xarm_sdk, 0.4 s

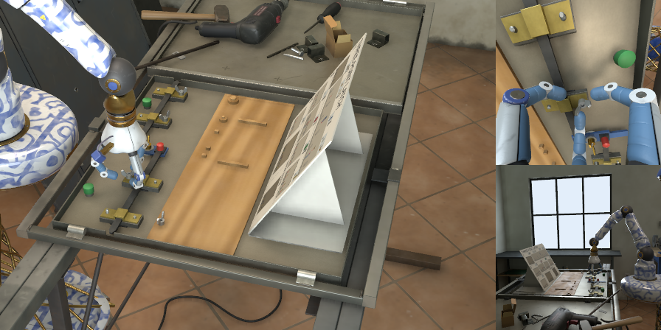R 420 -85 930, 0 0 -100, -75 66 0, 41, tips 0 -28 133, 24 14 133, -24 17 133. Base. Camera 1014 -1362 2024, -20 77 -61, 97 26 1
arm.set_servo_cartesian([420.1, -85.4, 930.0, -179.8, 0.2, -131.6])
arm.set_gripper_position(243)
arm.move_thumb(0.0, -28.0, 132.6)
arm.move_index(24.2, 14.1, 132.8)
arm.move_middle(-23.6, 16.7, 133.0)
base.move(0.0, 0.0, 0.0)

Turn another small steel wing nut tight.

arm.set_servo_cartesian([417.8, -55.3, 929.0, -179.7, 0.1, -131.7])
arm.set_gripper_position(238)
arm.move_thumb(0.0, -27.9, 132.8)
arm.move_index(24.2, 13.6, 132.5)
arm.move_middle(-24.4, 13.3, 132.4)
base.move(0.1, 0.0, 0.0)
